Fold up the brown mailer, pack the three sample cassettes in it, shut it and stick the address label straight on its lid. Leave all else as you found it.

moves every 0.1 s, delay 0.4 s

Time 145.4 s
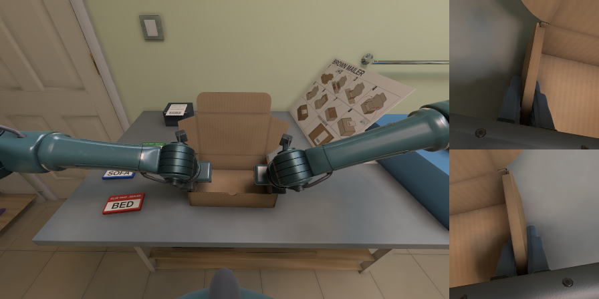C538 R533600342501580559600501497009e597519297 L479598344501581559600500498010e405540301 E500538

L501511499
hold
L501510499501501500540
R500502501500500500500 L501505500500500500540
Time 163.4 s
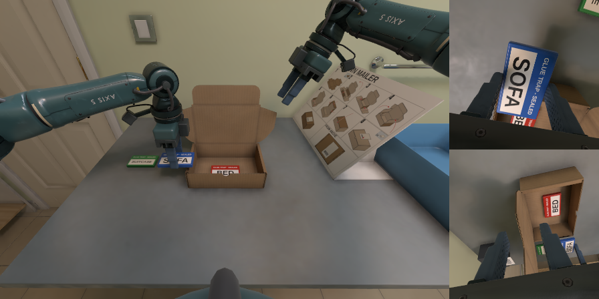C538 R542547371456590504499504400040e590513299 L473580345500600500498500600054e414533305 E500538

L529523507501501499500
L513538504
L503538502
L500530500
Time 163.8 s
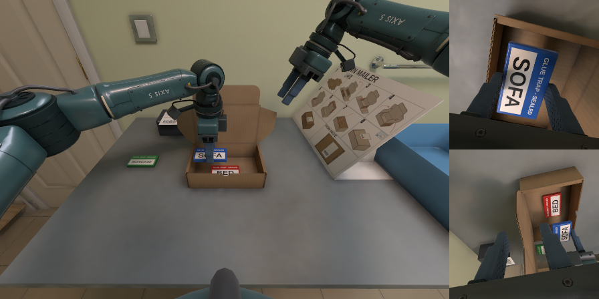C538 R542547371456590504499504400040e589513299 L496580350500600499500501600054e435533310 E500538

L499516499
hold
L500500500
hold
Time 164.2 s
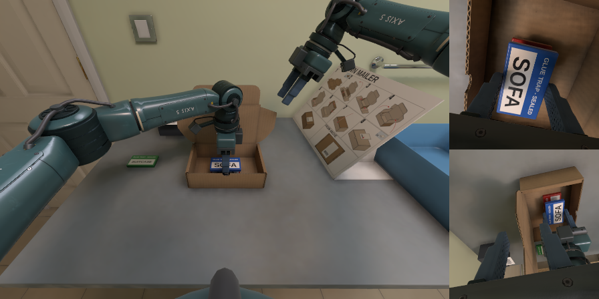C538 R542547371456590504499504400040e590513299 L502595351500600500500500600054e439541311 E500538

L500500501500500500526
L500501501
L501498501500500501500
L501480500
L500461500
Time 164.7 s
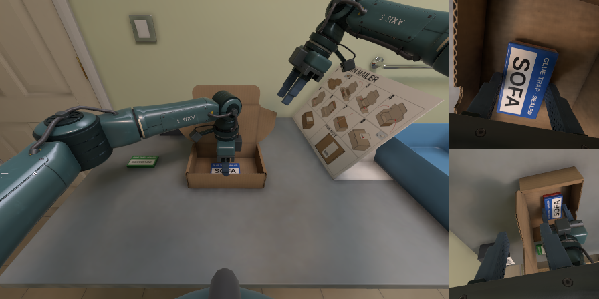C538 R542547371456590504500504400040e590513299 L502597351500600500500500600054e438541311 E500538

L494458499
L486466498
L473482495
L460497493
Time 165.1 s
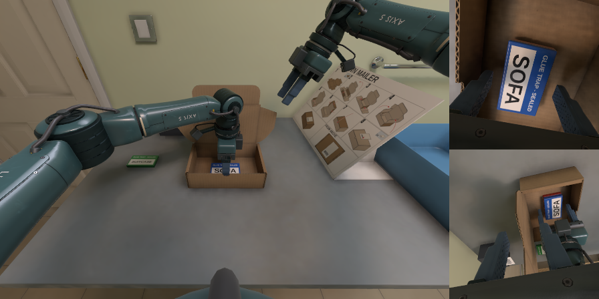C538 R542547371456590504499504400040e589513299 L502591351500600500500500600080e439537311 E500538

L454503492
L453504493
L454504497499500500500
L454504502
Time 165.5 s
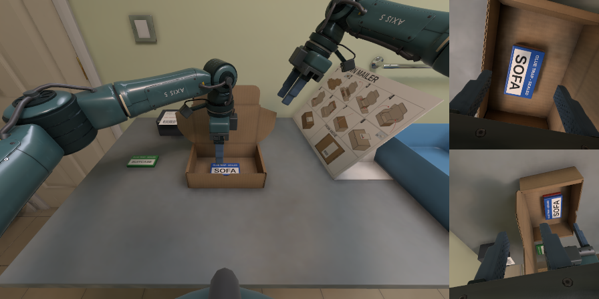C538 R542547371456590504499504400040e589513299 L493579350499600500500500600080e428532309 E500538

L455503508
L455503512
L456503517
L457502520
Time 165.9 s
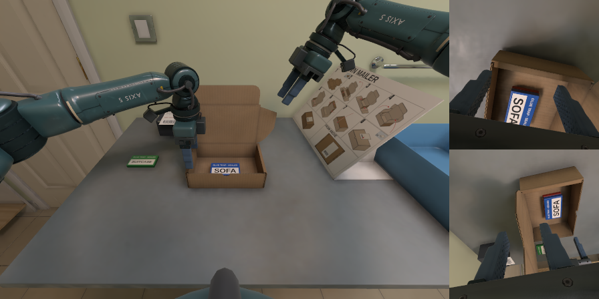C538 R542547371456590504499504400040e590513299 L472581348500600500500500600080e410534303 E500538

L457501521
L457502521
L456502521
L459501520
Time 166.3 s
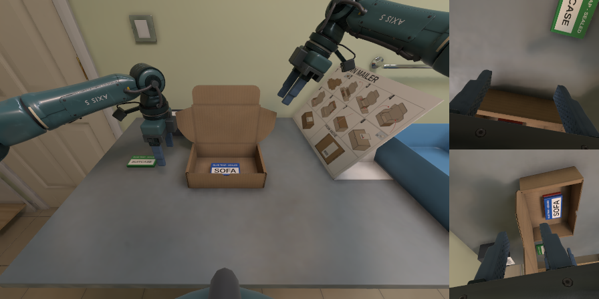C538 R542547371456590504499504400040e590513299 L452582354500600500500500600080e402535299 E500538

L475500513
L493500504
hold
hold
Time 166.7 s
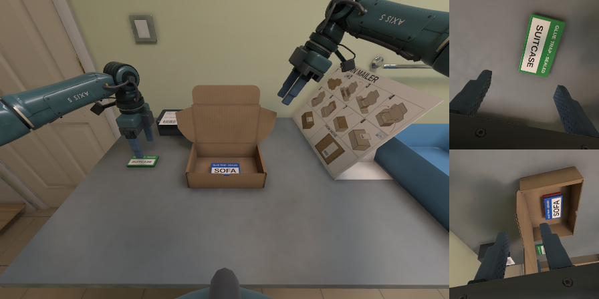C538 R542547371456590504499504400040e590513299 L433583364500600500500500600080e399536297 E500538

L500500500
hold
L500511500
L501532501e499510499
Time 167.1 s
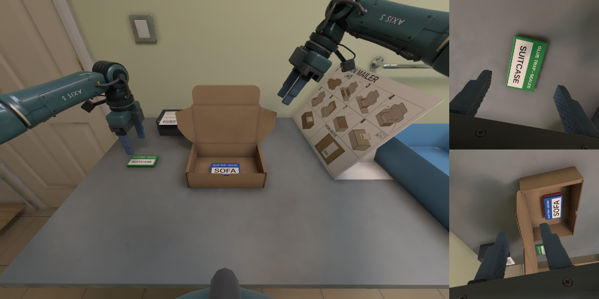C538 R542547371456590504499504400040e590513299 L429583366500600500500500600080e399536297 E500538

L500543501
L500539500
L500525500
L500511500
hold
